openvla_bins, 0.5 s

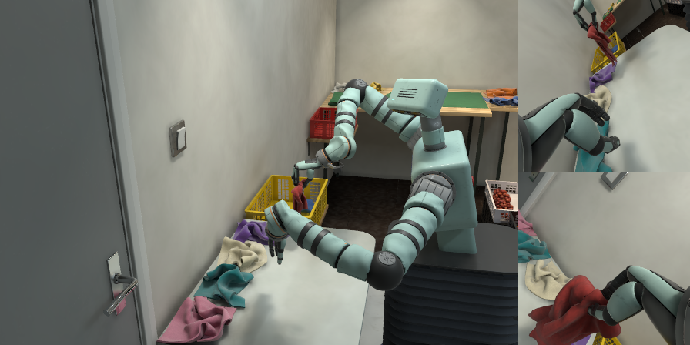R 132 46 1705, -30 88 37, -95 -31 -5, 2, tips 16 23 104, 17 38 104, 5 36 104. L 55 244 1438, 4 93 37, 22 35 -91, 29, tips 13 -18 104, 18 -60 105, 3 -60 105. Base. Camera 997, -3 -93 -36

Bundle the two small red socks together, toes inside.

128 142 92 126 107 121 0 128 128 128 128 128 128 128 128 128 128 128 128 128 128 128 93 128 128 128 128 128 128 128 128 128 128 128 128
